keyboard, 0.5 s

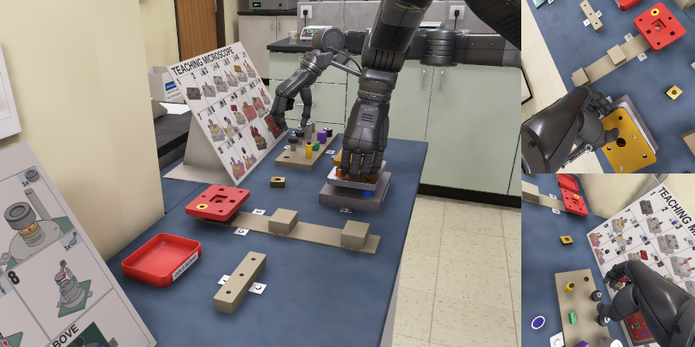R 76 350 1134, 0 100 0, -92 0 -38, 40, tips 15 19 124, 24 74 125, 6 74 125, -10 40 66, -22 39 59. L 175 341 854, 5 83 56, 33 -54 78, 36, tips 15 -21 124, 21 -72 125, 4 -72 125, -13 -73 121, -27 -75 109. Base. Camera 439, -1 40 92, 100 2 0

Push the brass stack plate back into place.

L> d4 f5 w11 x1
